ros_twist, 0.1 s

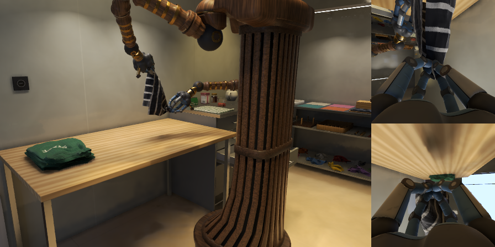R 622 12 993, 24 79 -56, -55 59 59, 5, tips 0 -15 174, 12 -3 173, 2 10 172, -12 -2 173. L 642 175 1275, 41 -79 -47, 48 62 -63, 0, tips 0 7 182, 15 -1 176, 3 -11 183, -10 -1 182. Base. Camera -762 1294 1319, 68 -70 -22, -72 -69 0

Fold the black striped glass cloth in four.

right_twist: {linear: {x: -0.006, y: -0.003, z: -0.028}, angular: {x: 0.00, y: 0.00, z: 0.00}}
right_gripper: {position: 0.000}
right_thumb: {thumb_x: 0.000, thumb_y: 0.000, thumb_z: 0.000}
right_index: {index_x: 0.000, index_y: 0.000, index_z: 0.000}
right_middle: {middle_x: 0.000, middle_y: 0.000, middle_z: 0.000}
right_ring: {ring_x: 0.000, ring_y: 0.000, ring_z: 0.000}
left_twist: {linear: {x: -0.009, y: 0.000, z: 0.022}, angular: {x: 0.00, y: 0.00, z: 0.00}}
left_gripper: {position: 0.000}
left_thumb: {thumb_x: 0.000, thumb_y: 0.000, thumb_z: 0.000}
left_index: {index_x: 0.000, index_y: 0.000, index_z: 0.000}
left_middle: {middle_x: 0.000, middle_y: 0.000, middle_z: 0.000}
left_ring: {ring_x: 0.000, ring_y: 0.000, ring_z: 0.000}
cmd_vel: {linear: {x: 0.000, y: 0.000}, angular: {z: 0.00}}
